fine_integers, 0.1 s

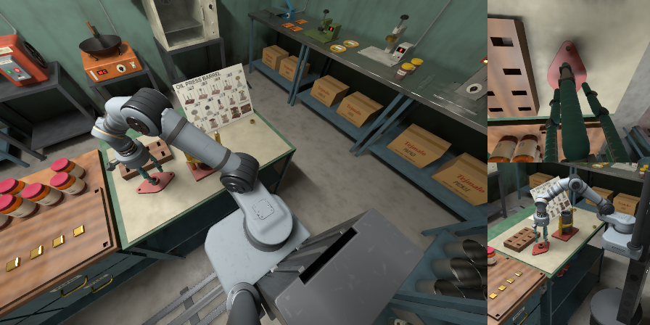R 546 274 77, 1 -1 -100, -72 -70 0, 61. Base. Camera -1 129 747, 46 -31 -83, -56 -83 0
54577,27367,7678,28930,-12225,204,6064,0,0,0

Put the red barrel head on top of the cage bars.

54634,27810,7278,28930,-12221,199,6066,1,19,0
